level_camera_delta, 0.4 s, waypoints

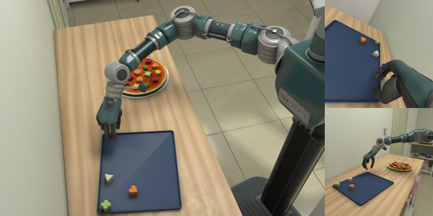R -177 987 785, 0 100 0, -30 1 -95, 28, tips 15 25 124, 24 68 125, 6 68 125, -10 40 66, -22 39 59. Base. Camera 1067, 0 74 67, 100 0 0

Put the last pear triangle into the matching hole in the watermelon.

R487512342500486500499t499500500i500500500m500500500r500500500l500500500 B500500500
